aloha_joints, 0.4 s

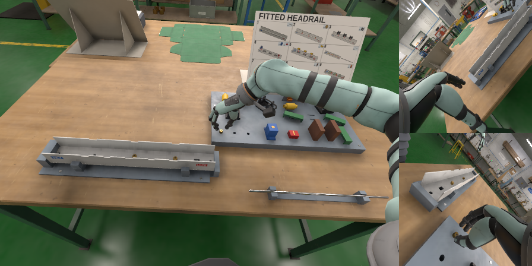R joints 59 73 -53 100 123 -65 -21, 501 -235 31, 0 0 -100, 34 94 0, 18, tips 13 24 105, 20 55 105, 5 54 105. L joints 59 112 -54 128 109 -47 25, 423 337 133, 0 0 -100, -90 43 0, 81, tips 13 10 103, 18 -89 104, 3 -90 105. Torso joints 230. Base. Head -18 42. Camera 145 -25 466, 61 -23 -76, -30 -95 4
[1.032, 1.962, -0.939, 2.228, 1.906, -0.812, 0.438, 1.00, 0.013, 0.010, 0.103, 0.018, -0.089, 0.104, 0.003, -0.090, 0.105, 1.030, 1.268, -0.927, 1.743, 2.149, -1.135, -0.373, 0.22, 0.013, 0.024, 0.105, 0.020, 0.055, 0.105, 0.005, 0.054, 0.105, 0.230, 0.000, 0.000, 0.000, -0.313, 0.729]

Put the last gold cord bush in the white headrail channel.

[1.032, 1.962, -0.939, 2.228, 1.906, -0.812, 0.438, 1.00, 0.013, 0.010, 0.103, 0.018, -0.089, 0.104, 0.003, -0.090, 0.105, 0.999, 1.248, -0.931, 1.730, 2.118, -1.107, -0.398, 0.22, 0.013, 0.024, 0.104, 0.020, 0.055, 0.105, 0.005, 0.055, 0.105, 0.230, 0.000, 0.000, 0.000, -0.313, 0.729]
